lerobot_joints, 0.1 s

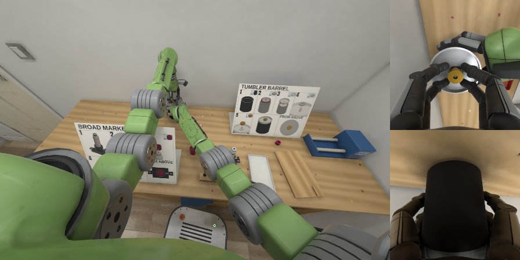R joints -40 43 19 27 155 41 97, 704 283 61, 70 41 -58, -51 86 0, 102, tips 18 -60 148, 18 58 149, -18 57 150, -18 -59 149. L joints 8 64 21 13 42 -122 39, 707 282 134, 0 0 -100, -100 -7 0, 20, tips 18 18 147, 18 -19 147, -18 -18 147, -18 18 146. Torso joints 642. Base. Camera 107 18 680, 58 13 -80, 22 -98 0
{"right_j1.pos": -40.2, "right_j2.pos": 42.6, "right_j3.pos": 19.0, "right_j4.pos": 26.7, "right_j5.pos": 155.4, "right_j6.pos": 40.5, "right_j7.pos": 96.7, "right_grip.pos": 81, "right_thumb_x.pos": 18.5, "right_thumb_y.pos": -59.7, "right_thumb_z.pos": 148.4, "right_index_x.pos": 18.4, "right_index_y.pos": 58.3, "right_index_z.pos": 148.6, "right_middle_x.pos": -18.4, "right_middle_y.pos": 57.2, "right_middle_z.pos": 149.7, "right_ring_x.pos": -18.4, "right_ring_y.pos": -59.1, "right_ring_z.pos": 149.2, "left_j1.pos": 7.7, "left_j2.pos": 64.3, "left_j3.pos": 21.0, "left_j4.pos": 13.4, "left_j5.pos": 42.2, "left_j6.pos": -122.1, "left_j7.pos": 38.6, "left_grip.pos": 16, "left_thumb_x.pos": 18.4, "left_thumb_y.pos": 17.9, "left_thumb_z.pos": 146.9, "left_index_x.pos": 18.4, "left_index_y.pos": -18.6, "left_index_z.pos": 146.9, "left_middle_x.pos": -18.4, "left_middle_y.pos": -18.2, "left_middle_z.pos": 146.8, "left_ring_x.pos": -18.4, "left_ring_y.pos": 18.1, "left_ring_z.pos": 146.3, "t1.pos": 641.6, "forward.pos": 0.0, "left.pos": 0.0, "turn_left.pos": 0.0}

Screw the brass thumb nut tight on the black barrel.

{"right_j1.pos": -40.2, "right_j2.pos": 42.7, "right_j3.pos": 18.8, "right_j4.pos": 26.6, "right_j5.pos": 155.5, "right_j6.pos": 40.4, "right_j7.pos": 96.7, "right_grip.pos": 69, "right_thumb_x.pos": 18.5, "right_thumb_y.pos": -36.7, "right_thumb_z.pos": 149.5, "right_index_x.pos": 18.4, "right_index_y.pos": 20.2, "right_index_z.pos": 147.6, "right_middle_x.pos": -18.4, "right_middle_y.pos": 26.7, "right_middle_z.pos": 150.7, "right_ring_x.pos": -18.4, "right_ring_y.pos": -26.5, "right_ring_z.pos": 150.6, "left_j1.pos": 7.7, "left_j2.pos": 65.9, "left_j3.pos": 23.7, "left_j4.pos": 6.1, "left_j5.pos": 39.6, "left_j6.pos": -117.6, "left_j7.pos": 65.5, "left_grip.pos": 16, "left_thumb_x.pos": 18.4, "left_thumb_y.pos": 17.9, "left_thumb_z.pos": 146.9, "left_index_x.pos": 18.4, "left_index_y.pos": -18.1, "left_index_z.pos": 146.8, "left_middle_x.pos": -18.4, "left_middle_y.pos": -18.1, "left_middle_z.pos": 146.9, "left_ring_x.pos": -18.4, "left_ring_y.pos": 18.0, "left_ring_z.pos": 146.7, "t1.pos": 641.5, "forward.pos": 0.0, "left.pos": -0.1, "turn_left.pos": 0.0}
